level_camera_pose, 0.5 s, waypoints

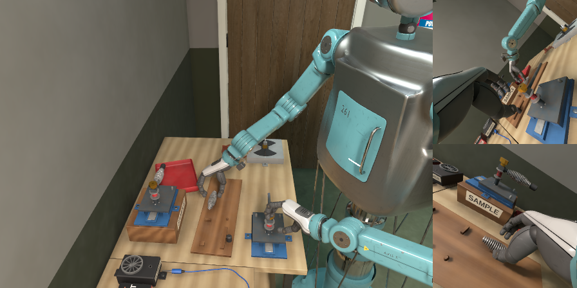R -41 772 895, -5 97 -23, -98 -1 18, 37, tips 15 21 125, 24 73 125, 7 73 125. L 149 701 677, -50 80 32, 53 58 -62, 32, tips 16 -23 124, 24 -71 125, 6 -71 125. Base. Camera 825, -2 53 85, 100 3 0
R490693474495597477402499518037t500500500i500500500m500500500 L537675419450580532553558438032t500500500i500500500m500500500 B500500500

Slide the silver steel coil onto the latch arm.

R490699474495597476402499518038 Li500501500 B501500500
